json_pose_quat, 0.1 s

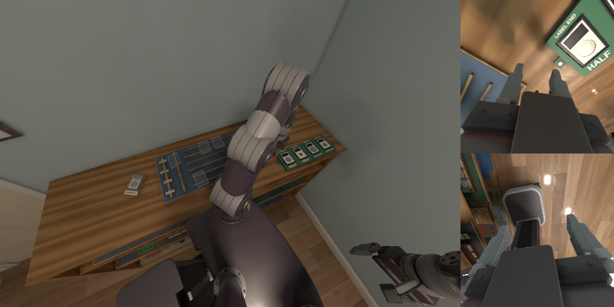R 304 -175 192, 0 0 -100, 0 -100 0, 94. L 407 337 72, 1 0 -100, 34 -94 0, 46. Base. Head 59 56. Camera -21 61 734, 29 47 -83, 85 -52 0
{"right": {"position": [0.304, -0.175, 0.192], "rotation": [0.000, -1.000, 0.000, 0.001], "gripper": 0.094}, "left": {"position": [0.407, 0.337, 0.072], "rotation": [0.001, 0.985, 0.170, 0.003], "gripper": 0.046}, "base": [0.000, 0.000, 0.000], "head": [1.024, 0.983]}

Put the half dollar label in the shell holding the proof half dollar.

{"left": {"position": [0.355, 0.365, 0.077], "rotation": [-0.002, 0.974, 0.226, -0.001]}, "head": [1.023, 0.983]}
